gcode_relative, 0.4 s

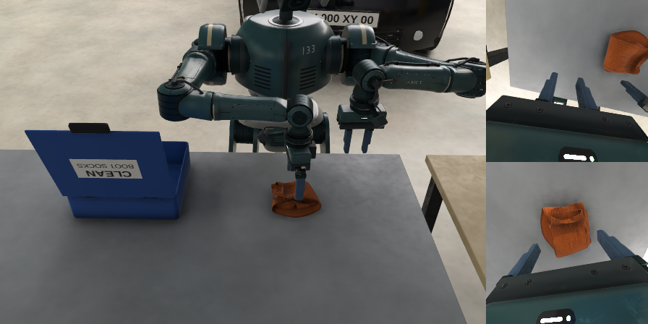R 403 22 73, 1 0 -100, -99 -11 -1, 110. L 338 181 133, -1 -1 -100, 6 -100 1, 36. Base. Camera 1330 -73 831, -80 -3 -60, -3 100 -1

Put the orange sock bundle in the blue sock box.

T1 G91 G1 X0.2 Y-1.9 Z-44.0 A0.0 B0.0 C0.6 S110.0
